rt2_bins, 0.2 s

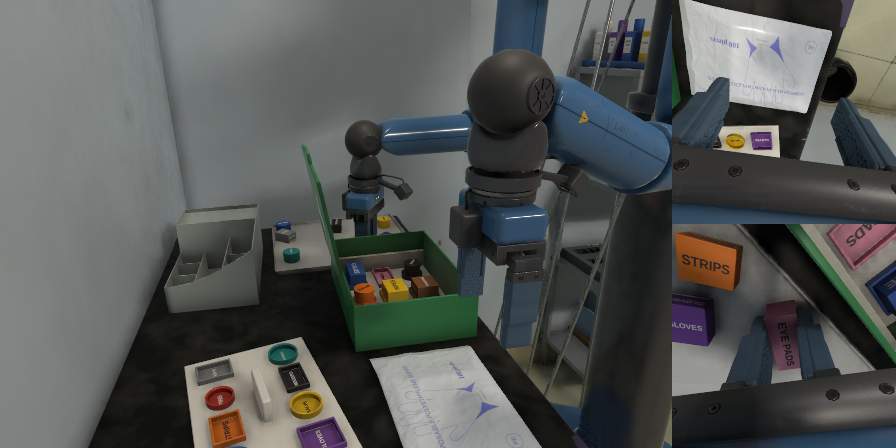R 394 -185 34, 0 -1 -100, 55 83 0, 26. L 361 301 160, 2 1 -100, 0 100 1, 94. Base. Camera 581 717 432, -13 -93 -35, -99 16 -5

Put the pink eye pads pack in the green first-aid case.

0 127 129 147 128 128 114 190 128 128 128 128 128 128 0 128 128 128
